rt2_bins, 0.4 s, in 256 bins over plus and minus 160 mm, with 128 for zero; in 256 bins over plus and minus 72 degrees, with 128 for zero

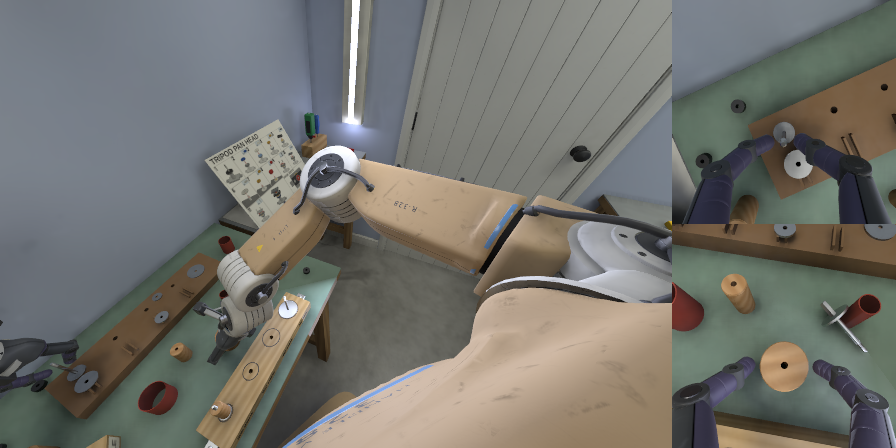R 410 37 42, 40 30 -87, 61 -79 0, 60, tips 0 -38 146, 0 38 147. L 535 333 84, 27 4 -96, 13 -99 0, 20, tips 0 18 146, 0 -18 147. Base. Camera 85 -47 615, 58 -44 -69, -60 -80 0

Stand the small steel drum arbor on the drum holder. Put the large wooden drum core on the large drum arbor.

0 128 128 128 128 128 128 133 128 128 128 128 128 128 129 128 126 128 128 128 215 128 128 128 128 128 128 128 128 128
